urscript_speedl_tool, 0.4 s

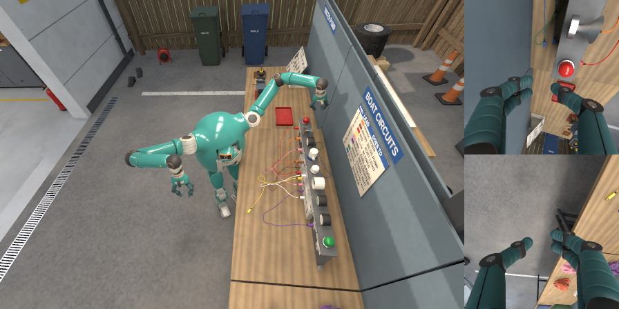R -332 1042 563, 2 97 -22, 99 2 14, 28, tips 0 -23 145, 12 22 147, -12 22 147. L 527 1003 1171, 20 96 21, -98 20 1, 28, tips 0 23 146, 12 -21 146, -12 -22 146. Base. Camera 2197, -5 78 62, 100 7 0

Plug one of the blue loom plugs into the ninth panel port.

speedl(in_tool([0.000, 0.000, 0.000, 0.00, 0.00, 0.00]), a=5) # right
rq_move(199) # right
set_thumb([0.000, 0.000, 0.000]) # right
set_index([0.000, 0.000, 0.000]) # right
set_middle([0.000, 0.000, 0.000]) # right
speedl(in_tool([-0.013, 0.006, 0.010, -0.03, 0.03, -0.03]), a=5) # left
rq_move(199) # left
set_thumb([0.000, 0.000, 0.000]) # left
set_index([0.000, 0.000, 0.000]) # left
set_middle([0.000, 0.000, 0.000]) # left
set_base([0.000, 0.000, 0.000])
